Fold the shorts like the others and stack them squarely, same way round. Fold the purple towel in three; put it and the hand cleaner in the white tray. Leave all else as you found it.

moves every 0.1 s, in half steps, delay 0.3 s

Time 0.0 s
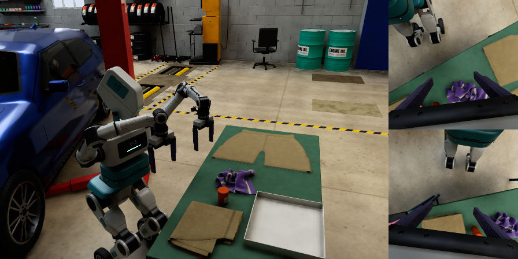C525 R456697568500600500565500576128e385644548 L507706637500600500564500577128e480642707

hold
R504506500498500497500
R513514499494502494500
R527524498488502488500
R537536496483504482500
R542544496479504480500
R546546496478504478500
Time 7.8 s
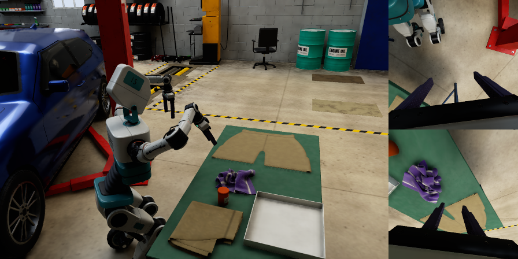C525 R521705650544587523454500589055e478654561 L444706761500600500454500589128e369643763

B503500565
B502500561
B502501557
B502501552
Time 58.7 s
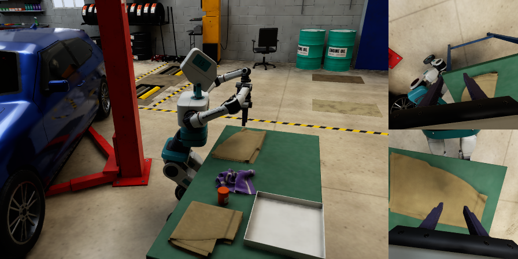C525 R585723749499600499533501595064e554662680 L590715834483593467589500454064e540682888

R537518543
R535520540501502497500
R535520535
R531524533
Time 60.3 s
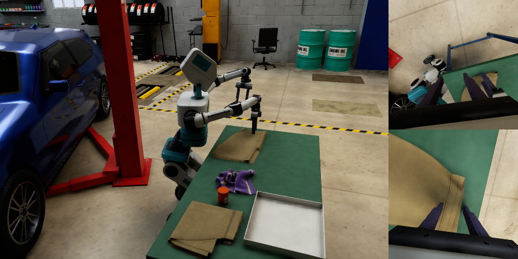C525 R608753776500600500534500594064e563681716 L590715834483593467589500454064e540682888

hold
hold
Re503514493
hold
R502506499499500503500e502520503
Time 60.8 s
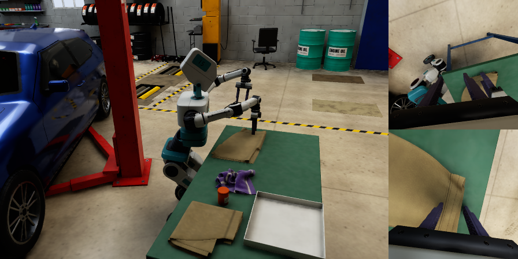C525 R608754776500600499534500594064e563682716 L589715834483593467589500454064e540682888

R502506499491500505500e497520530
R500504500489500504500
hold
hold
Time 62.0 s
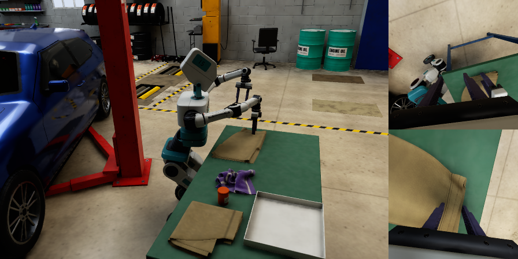C525 R608754775497600493533507594055e562686722 L590715834483593467589500454064e540682888

R498504492500500500490
R497504490500500500490
R497506490502500499490
R496506489501500502490
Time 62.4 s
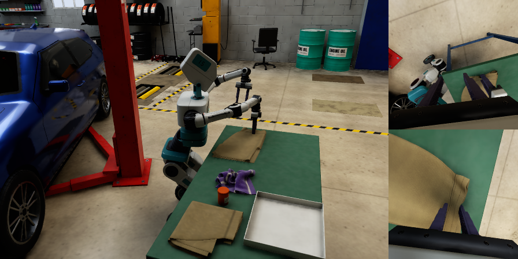C525 R608754775498600493533507594035e563686720 L589715834483593467589500454064e540682888

R497508490501500502491
R496508489500500500492
R495510487500500500494
R496510486498500501494
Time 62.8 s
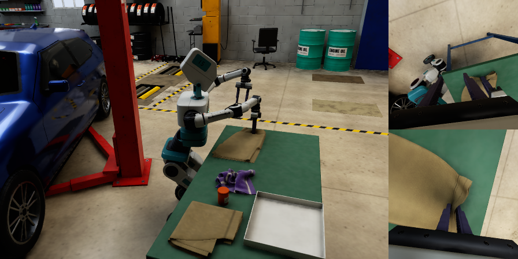C525 R607754773498600493533507594017e563685717 L589715834483593467589500454064e540682888

R497510488498500501494
R497510490
R498512492499500503495
R499512494499500503495
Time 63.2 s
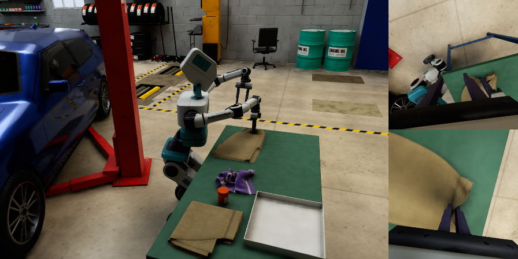C525 R607754771498600494533506594012e564685714 L589715834483593467589500454064e540682888

R498510497498500501495
hold
hold
R500512496
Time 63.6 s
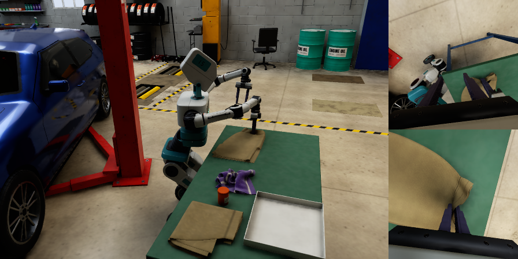C525 R606753770498600494533506594010e564685713 L589715834483593467589500454064e540682888

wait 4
R498500497500500500500
R498486497
R499468494503500501500
R498452492
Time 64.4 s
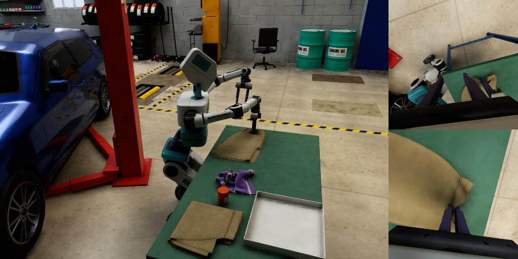C525 R606753770498600494533507594010e564684713 L589715834483593467589500454064e540682888

R495444487504500500500
R492446479505500497500
R491446468505500497500
R486448464504500500500
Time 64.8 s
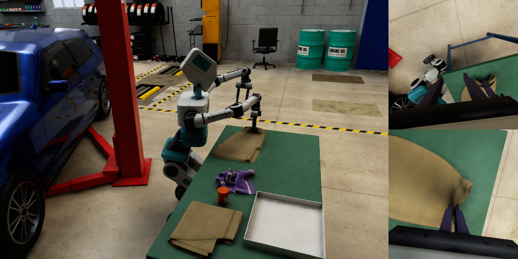C525 R606748769498600495533506594008e564681711 L590715834483593467589500454064e540682888

R485452463504500500500
R486454462504500500500
R484454461504500500500
R484454461
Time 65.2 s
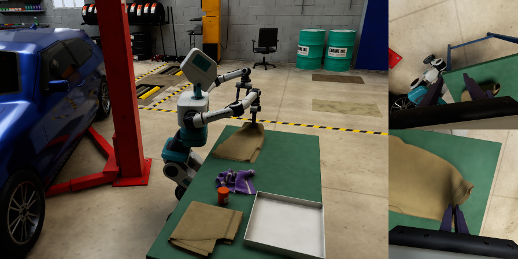C525 R604735762500600499533501594008e563675700 L590715834483593467589500454064e540682888

R484456458503500501500
R483460456504500500500
R481464453503500498500
R483466452503500498500
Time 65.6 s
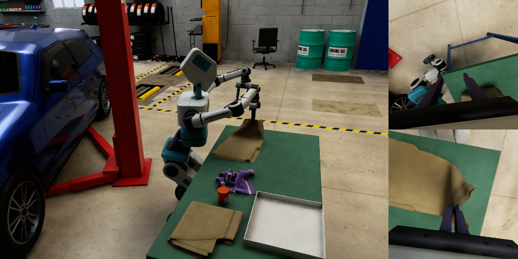C525 R601725753501600502533497594008e560670690 L590715834483593467589500454064e540682888

R483470452506500499500
R480472451506500499500
R478472448506500499500e468492447
R480472447506500499500
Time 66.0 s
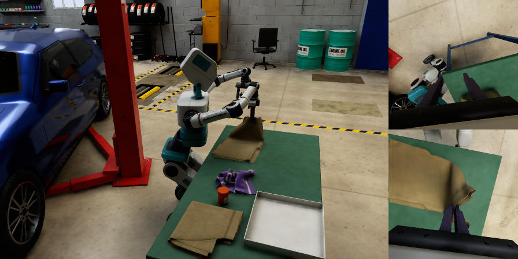C525 R597717744503600505533494594008e556667678 L590715834483593467589500454064e540682888

R480476447506500499500
R479482445506500499500
R479488445508500498500
R480494447508500498500
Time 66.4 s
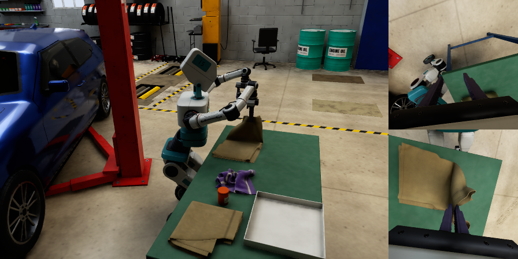C525 R593711733504599511533489594008e549667665 L590715834483593467589500454064e540682888

R480500447510500497500
R479506445512500497500
R479512445512500497500
R479514445511500496500e444528449
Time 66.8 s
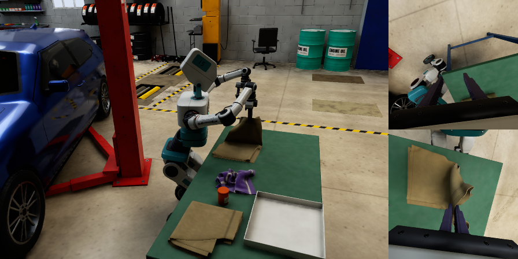C525 R588707719507598517533481593008e541670653 L590715834483593467589500454064e540682888

R480516447511500496500e443526455
R480520447512500497500e441530459
R481522448512500497500
R480522451511500496500
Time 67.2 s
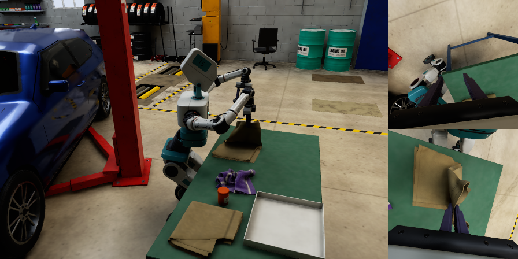C525 R584709707510596527532472590008e530676640 L590715834483593467589500454064e540682888

R482526455511500496500
R484532458512500497500
R485538460514500496500
R485540460513500495500
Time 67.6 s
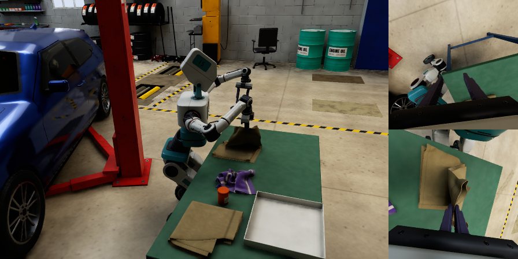C525 R580714695513592536531462587007e516684631 L590715834483593467589500454064e540682888

R484542461513500495500
R485544463513500495500
R486546464513500495500
R487544466513500495500
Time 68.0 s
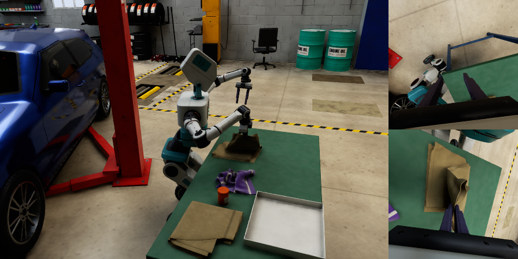C525 R577722686516588545530452583007e502691626 L590715834483593467589500454064e540682888

R489544465513500495500
R487546466514500496500
R487548466511500496500
R487546466510502497500
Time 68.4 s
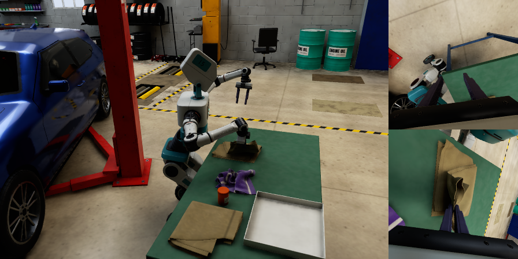C525 R574731679519583553527444578007e489695625 L590715834483593467589500454064e540682888

R488536468506502499500
R490526471503500498500
R492516479
R495508487
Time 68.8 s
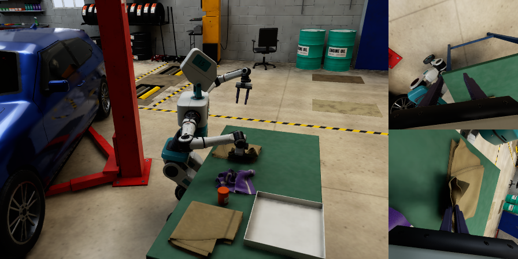C525 R571743670522576562525435571007e481696625 L590715834483593467589500454064e540682888

R498504492
hold
hold
hold
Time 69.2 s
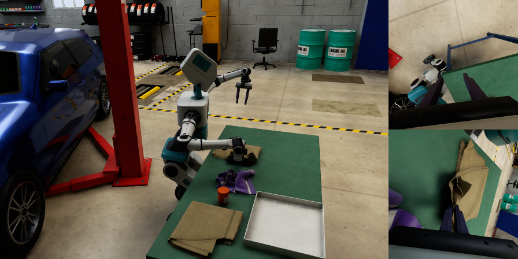C525 R569747665523574563525433570007e479696625 L590715834483593467589500454064e540682888

hold
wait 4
R498504497506500499500
R496510493511500496506
R498510492510500497500
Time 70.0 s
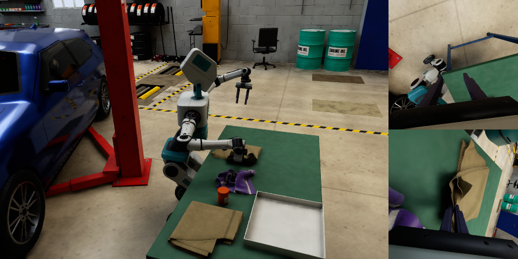C525 R569747665523574563525433570007e479696625 L590715834483593467589500454064e540682888

R499504494506500499512
R499502494
R496502493
R494504485497500499500
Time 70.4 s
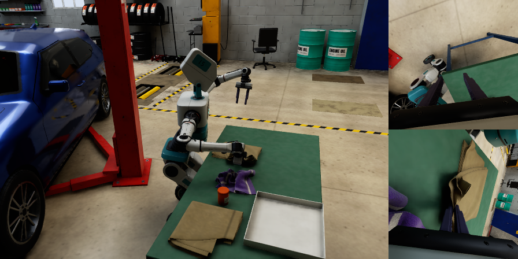C525 R569749664524570567524428566007e478696625 L590715834483593467589500454064e540682888

R490502476496500500500
R488500468492500502500
R487500466487500505500
R486498464482500508500
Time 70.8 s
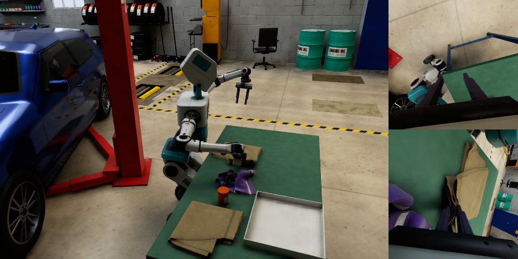C525 R568749661524570567523429566019e477696625 L590715834483593467589500454064e540682888

R487490463477500509500
R489476469474500511500
R492460479471500510506
R496440489469500511500
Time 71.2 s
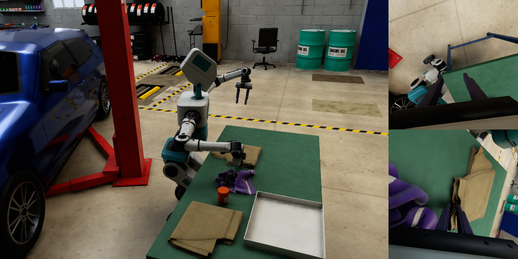C525 R565749654521577560526436572019e476695625 L590715834483593467589500454064e540682888

R499426498470500513513
R505420513470500513500
R511418526469500511515e577484501
R516428542471498510500e586474505
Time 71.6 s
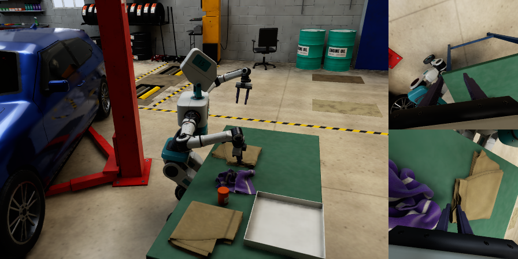C525 R563738649514591539531458585019e479695625 L590715834483593467589500454064e540682888

R520442553472498512507e592466510
R521460555472500512500
R519474552476500510500e575460521
R515486540483500507500e548462518
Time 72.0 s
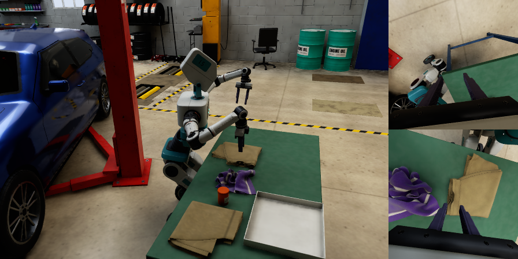C525 R566721656507598517533481593045e495692625 L590715834483593467589500454064e540682888

R510494524491500505500e526472512
R504498511
hold
hold
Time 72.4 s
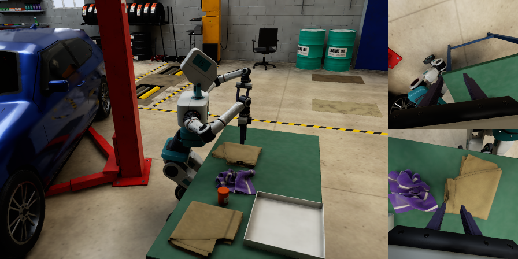C525 R569716666500600501534499594045e512683630 L590716834483593467589500454064e540682888

hold
B500500496
B500500485
B500500470
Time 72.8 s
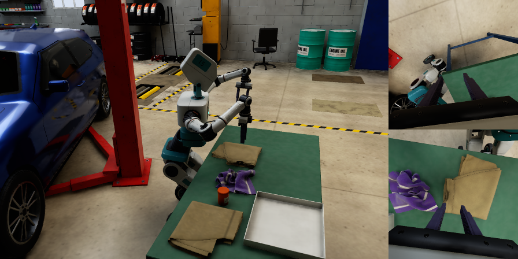C525 R570716667500600500534500594045e513681630 L590715834483593467589500454064e540682888

R499502498 L501500497 B500500456
B500500445
R499500498 L501500497 B500500437
B500500432
